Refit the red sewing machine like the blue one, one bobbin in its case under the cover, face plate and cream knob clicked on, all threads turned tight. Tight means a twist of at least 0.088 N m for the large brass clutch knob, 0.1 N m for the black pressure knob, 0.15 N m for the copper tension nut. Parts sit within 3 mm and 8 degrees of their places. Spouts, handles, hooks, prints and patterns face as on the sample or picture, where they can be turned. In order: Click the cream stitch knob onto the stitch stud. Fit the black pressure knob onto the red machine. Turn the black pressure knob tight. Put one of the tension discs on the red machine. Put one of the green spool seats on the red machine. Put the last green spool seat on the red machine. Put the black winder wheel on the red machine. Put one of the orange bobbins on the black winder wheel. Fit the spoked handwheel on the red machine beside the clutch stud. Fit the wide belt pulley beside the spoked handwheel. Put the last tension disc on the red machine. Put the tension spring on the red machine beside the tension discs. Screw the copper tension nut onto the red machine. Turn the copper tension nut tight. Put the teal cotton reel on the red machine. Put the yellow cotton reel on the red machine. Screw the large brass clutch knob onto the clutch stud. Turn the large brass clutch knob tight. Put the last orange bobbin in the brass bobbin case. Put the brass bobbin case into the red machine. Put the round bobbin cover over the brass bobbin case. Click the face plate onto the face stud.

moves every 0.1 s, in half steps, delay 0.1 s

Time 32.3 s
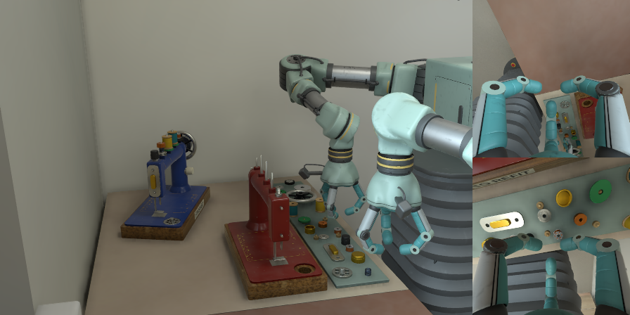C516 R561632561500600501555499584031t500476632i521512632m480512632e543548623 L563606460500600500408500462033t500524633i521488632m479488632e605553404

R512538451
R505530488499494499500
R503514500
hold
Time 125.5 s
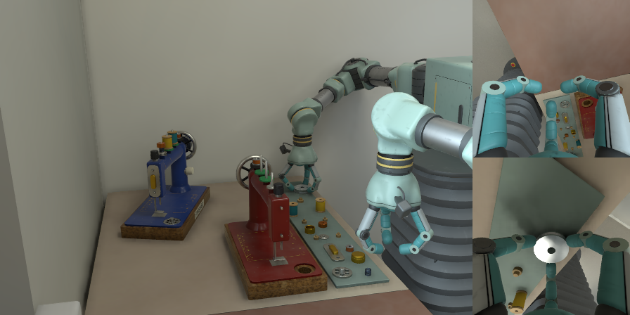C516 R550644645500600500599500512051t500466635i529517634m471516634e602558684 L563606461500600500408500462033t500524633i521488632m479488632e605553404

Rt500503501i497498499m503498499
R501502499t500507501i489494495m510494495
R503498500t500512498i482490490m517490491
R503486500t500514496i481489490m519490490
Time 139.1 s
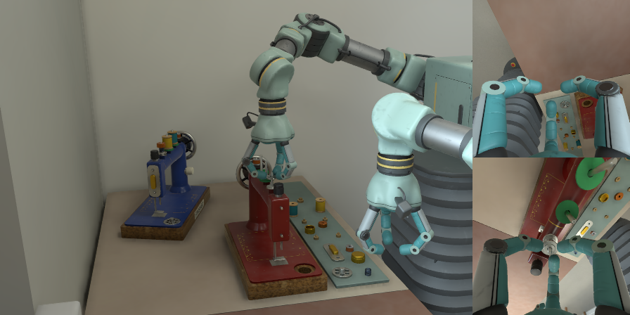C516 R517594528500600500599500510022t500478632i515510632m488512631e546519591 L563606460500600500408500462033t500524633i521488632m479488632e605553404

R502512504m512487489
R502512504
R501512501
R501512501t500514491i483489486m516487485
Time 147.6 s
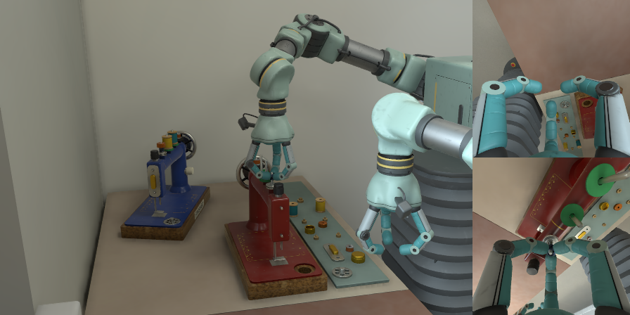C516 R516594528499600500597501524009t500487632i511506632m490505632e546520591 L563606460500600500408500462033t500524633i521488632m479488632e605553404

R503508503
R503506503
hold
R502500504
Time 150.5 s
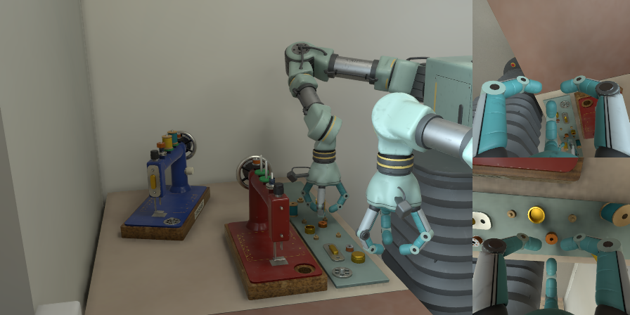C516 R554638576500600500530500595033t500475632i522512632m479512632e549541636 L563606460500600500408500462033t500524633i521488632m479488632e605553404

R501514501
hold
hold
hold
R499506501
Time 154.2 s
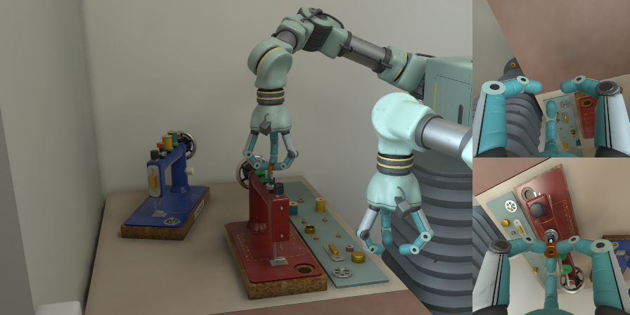C516 R516588528500600500426500567018t500483631i514508632m485509632e548516591 L563606461500600500408500462033t500524633i521488632m479488632e604553404

hold
hold
R503498503499500499500
R503502503498500496500
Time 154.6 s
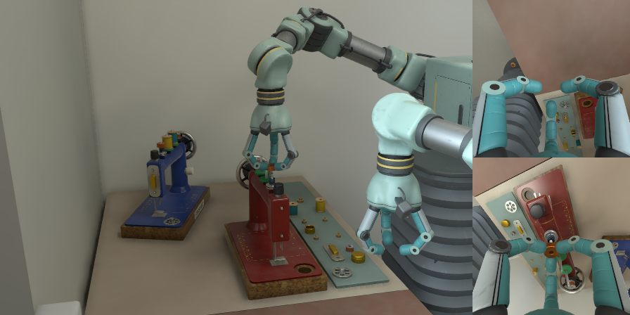C516 R516588528500600500426500567018t500483631i514508632m485509632e548516590 L563606460500600500408500462033t500524633i521488632m479488632e605553404

R503506503497500494500
R503510503
R503508503
R503508503
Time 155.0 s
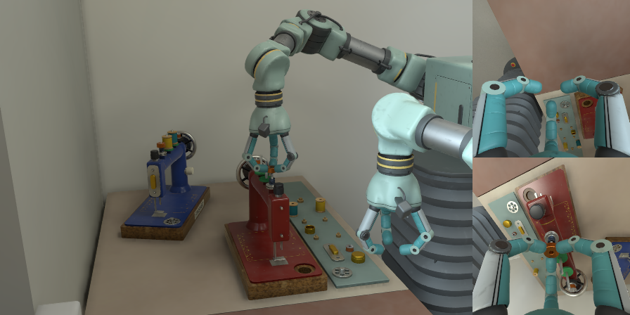C516 R516590528503600498426503567018t500483631i514508632m485509632e547517591 L563606460500600500408500462033t500524633i521488632m479488632e605553404

R503508503
R503510503
R503508503
R501506501m509497495
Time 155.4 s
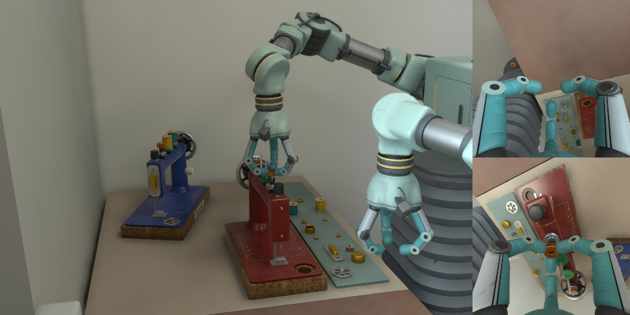C516 R516592528503600498426503567018t500483631i514508632m485509632e547518591 L563606460500600500408500462033t500524633i521488632m479488632e605553404

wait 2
Rt500505497i492496495m510496494
Rt500505498i493497496m509497495
hold
Rt500506497i492496495m511496494
R503498503501526501500t500510493i486492489m516492488
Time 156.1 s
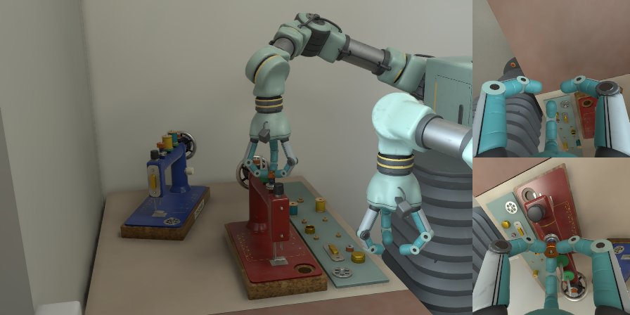C516 R516592528503600498426503567018t500483632i514509632m485509632e546519591 L563606460500600500408500462033t500524633i521488632m479488632e605553404

R501498501503568503500t500516489i479489482m523489481
R501498501504610504500i479489482m523488480
R501498501502630504500t500512492i482491487m519491485
R500498503500636503500
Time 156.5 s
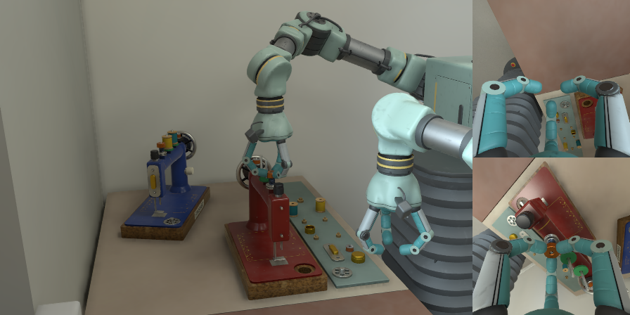C516 R516592528501600500461500592018t500484631i514509631m485509632e547518590 L563606460500600500408500462033t500524633i521488632m479488632e605553404

R500498503500636500500t500513491i480489484m521489482
R500498503500636500500t500515489i478488481m523488480
R502498504500636500500e504494490
R502498504500636500500t500515490
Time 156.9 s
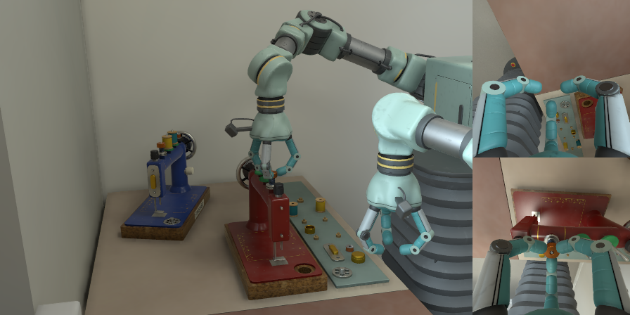C516 R516593528500600500541500591018t500484631i514509632m485510632e547518590 L563606460500600500408500462033t500524633i521488632m479488632e605553404

R502498504500636500500
R502498504500636500500
R502498504500636500500
R502498504500636500500
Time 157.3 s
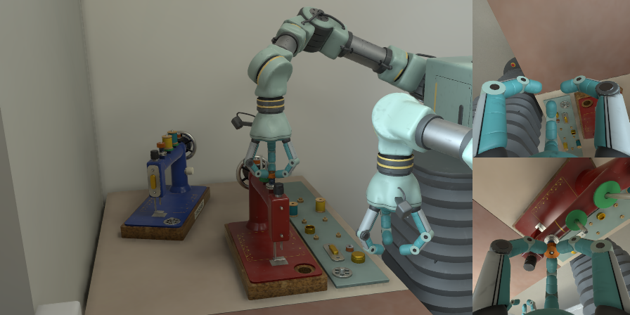C516 R516593528500600500591500541018t500484631i514509632m485510632e548516589 L563606460500600500408500461033t500524633i521488632m479488632e605553404

R503498503500636500500
R504498504500636500500
R504498504499636501500
R503498503500636500500
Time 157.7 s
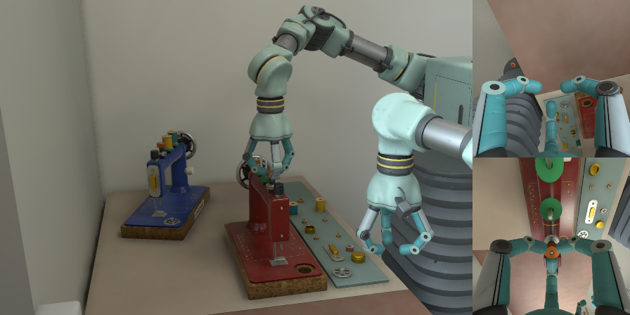C516 R516593528500600500587500451018t500484631i514509632m485510632e548515589 L563606460500600500408500462033t500524633i521488632m479488632e605553404

R503498503500636500500
R503498503499636499500
R503498503499636501500e505490488
R504498501499636501500
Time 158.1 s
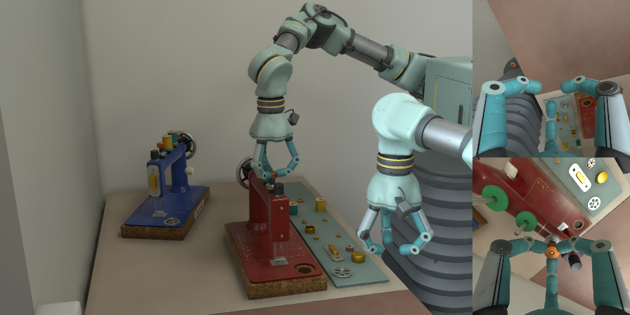C516 R516593529500600500523500403018t500484631i515509632m485510632e549513588 L563606460500600500408500462033t500524633i521488632m479488632e605553404

R504498501500636500500
R504498501499610499500
R501498501499566499500
hold
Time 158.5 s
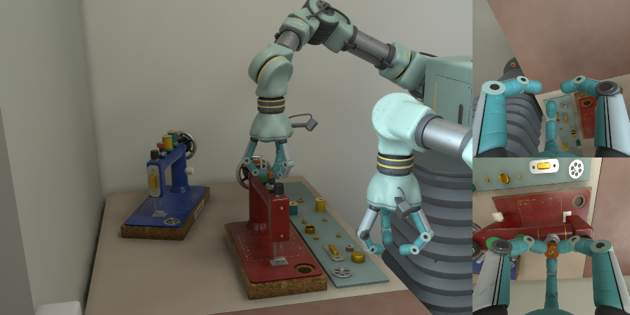C516 R516593529500600500450500413018t500484631i514509632m485510632e550511586 L563606460500600500408500462033t500524633i521488632m479488632e605553404

Rt500511492i481491485m520490484
Ri481491486
Rt500510494i483492488m518492487
Rt500505497i491496494m510495494
Rt500501500i499500500m501500500
R501496501500498500500t500498500i501501500m499501500
Rt500497500i502501500m497502500
R503496503500472500500t500496500i503502500m497502500
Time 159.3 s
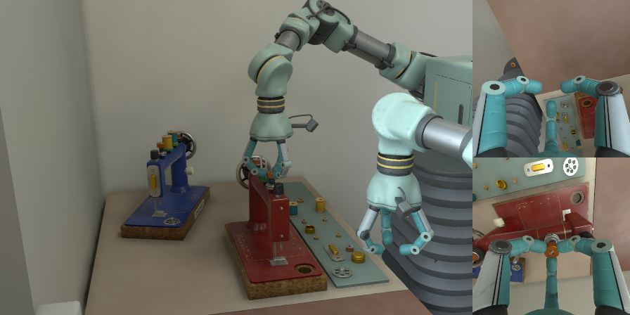C516 R516592528500600500446500416020t500483632i515509632m484510632e551511586 L563606460500600500408500462033t500524633i521488632m479488632e605553404

R503496503500426500500m497502500
R502496504500384500500m498501500
R502496504500362500500t500498500i502501500
R502498504499358501500m499500500
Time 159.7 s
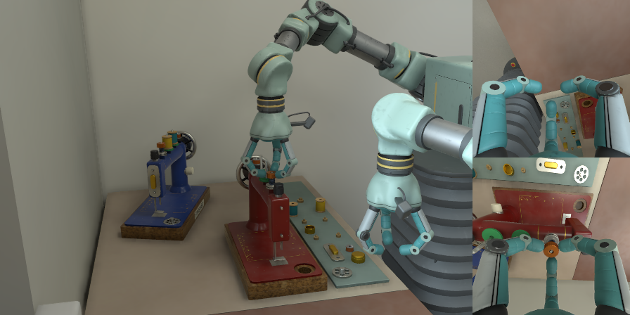C516 R516592528500600500469500405027t500479632i518511632m481512632e550512587 L563606460500600500408500461033t500524633i521488632m479488632e605553404

R503498503499358501500
R502498504500358500500t500498501
R501498501501358501500t500499501
R501498501501358501500
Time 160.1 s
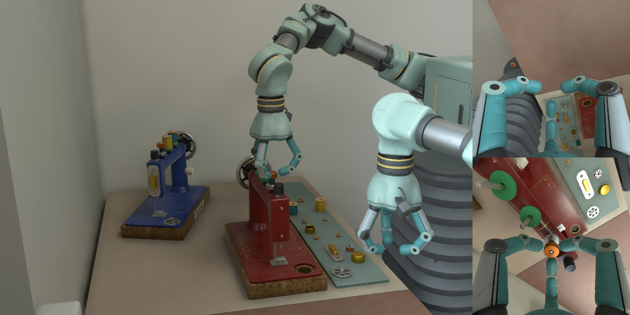C516 R516592529500600500561500421030t500477632i519512632m480512632e549514589 L563606460500600500408500462033t500524633i521488632m479488632e605553404

R501498501500358500500
R501496501500358500500
R501496501500358500500
R503498503500358500500
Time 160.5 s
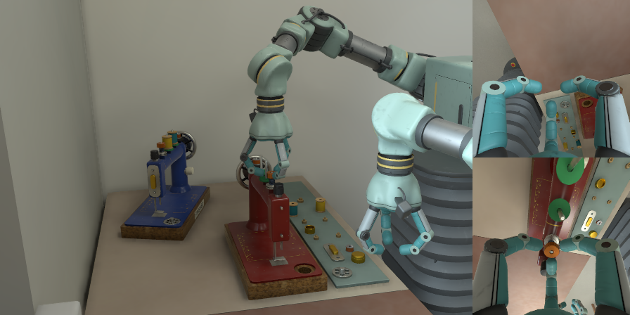C516 R516592528500600500600500495030t500477633i520512632m480512632e548515589 L563606460500600500408500462033t500524633i521488632m479488632e605553404

R503498503500358500500
R503498503500356500500
R501496501499356501500
R503498503500358500500i501500501
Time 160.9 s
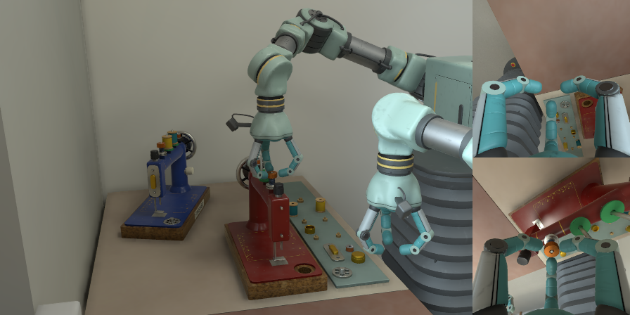C516 R516592528500600500569500573030t500477633i519512632m480512632e547517590 L563606460500600500408500462033t500524633i521488632m479488632e605553404

R503498503500358500500
R504498501500358500500
R504498501500356500500
R504498501500358500500t500505500i496497500m504497500
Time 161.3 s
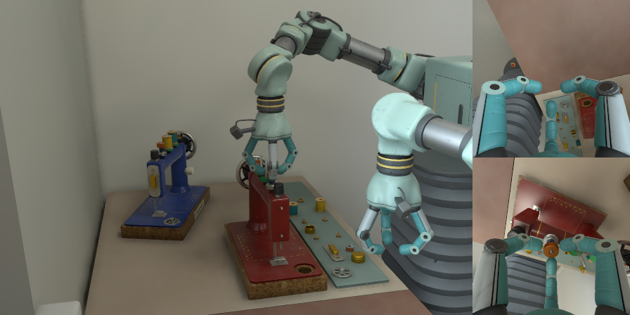C516 R516592528500600500489500599030t500477633i520512633m480512632e547518590 L563606460500600500408500462033t500524633i521488632m479488632e605553404

R503498503500358500500
R503498503500410500500t500505500i495497500
R503498503500502500500t500504500i495497500m504497500
R501496501500588500500i495497500m500501500e504496493
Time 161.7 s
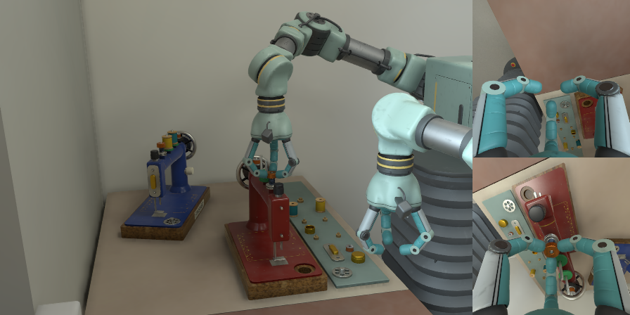C516 R516592528500600500424500565023t500481633i517510633m483510633e546518590 L563606460500600500408500462033t500524633i521488632m479488632e605553404

R500498503500632500500t500502498i495497497m505498497
R500498503500642500500t500508493i486493489m514492490
R502498504499642501500t500515488i479489480m521487481
R503496503499642501500t500515488i477489479m522486480
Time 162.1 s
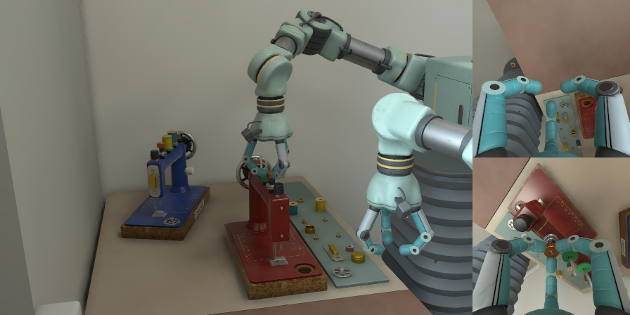C516 R516592528500600500471500596018t500483632i515507633m485509632e547518590 L563606460500600500408500462033t500524633i521488632m479488632e605553404

R503496503499644501500t500515489
R503496503500644500500m522487481
R503496503500644500500
R503496503500642500500
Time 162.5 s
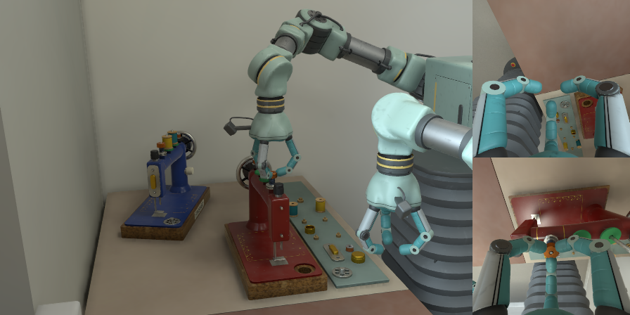C516 R516592528500600500554500584018t500484632i515507633m485509632e547517590 L563606460500600500408500462033t500524633i521488632m479488632e605553404

R503496503499644499500e504494493
R503496503499644501500
R503496503499644501500
R503496503500642500500
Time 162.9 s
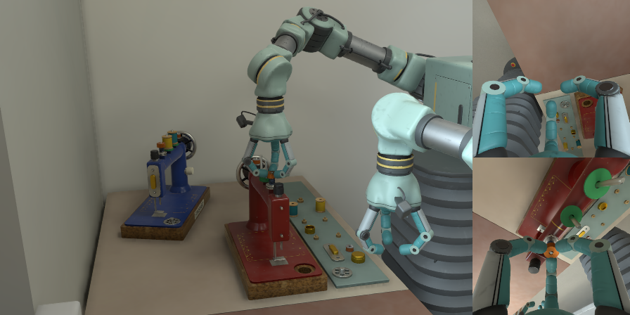C516 R516593529500600500599500512018t500484632i515507633m485509632e548515589 L563606460500600500408500462033t500524633i521488632m479488632e605553404

R503496503499642499500
R501496501499644499500
R501496501500644500500
R501496501500644500500i476490479m521486481
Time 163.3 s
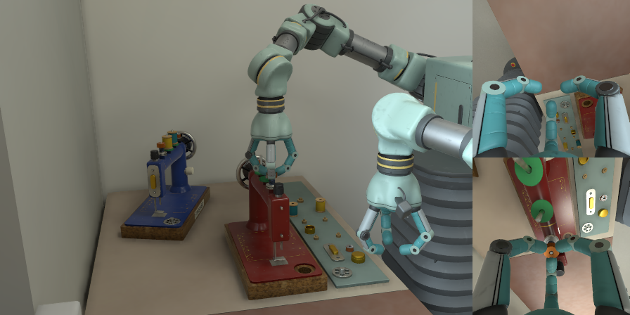C516 R516593529500600500581500441018t500484632i515507633m485509632e549514589 L563606460500600500408500461033t500524633i521488632m479488632e605553404

R501496501500642500500
R501496501499642501500
R501496501499642501500
R501496501499618501500
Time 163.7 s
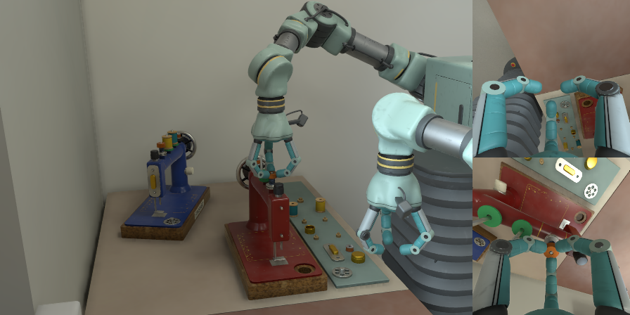C516 R516593528500600500496500400018t500484632i515507633m485509632e550513587 L563606460500600500408500462033t500524633i521488632m479488632e605553404

R500496503500572500500
hold
hold
hold
